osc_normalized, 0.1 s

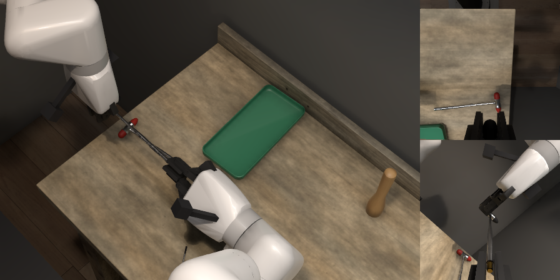R 417 -53 1009, 0 100 2, 68 -1 73, 9. L 395 143 1032, 0 0 -100, 0 100 0, 15. Camera 27 -536 2136, 36 37 -85, 71 -70 0

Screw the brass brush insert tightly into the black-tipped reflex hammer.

[0.000, 0.000, 0.000, 0.000, 0.000, 0.000, 0.56, 0.000, 0.000, 0.000, 0.000, 0.000, 0.000, 1.00]
